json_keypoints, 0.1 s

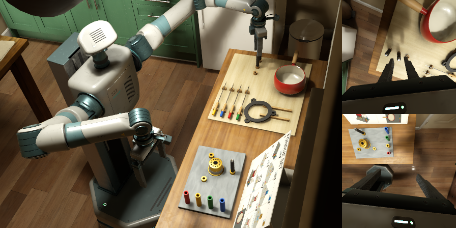R 501 -343 340, 0 0 -100, 0 -100 0, 128. L 524 626 125, 0 0 -100, 62 -79 0, 36. Base. Camera 1125 -1001 1588, -41 54 -74, 87 48 -13
{"right": {"points": [501.5, -342.7, 460.2, 501.3, -268.8, 340.2, 501.4, -416.8, 340.2]}, "left": {"points": [523.7, 626.4, 244.7, 540.9, 603.7, 124.8, 506.2, 648.1, 124.7]}, "base": [0.0, 0.0, 0.000]}

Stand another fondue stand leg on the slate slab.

{"right": {"points": [501.6, -342.7, 460.1, 501.4, -268.8, 340.0, 501.5, -416.8, 340.1]}, "left": {"points": [523.8, 626.6, 208.7, 541.1, 604.0, 88.7, 506.4, 648.4, 88.6]}, "base": [-0.1, 0.0, 0.000]}
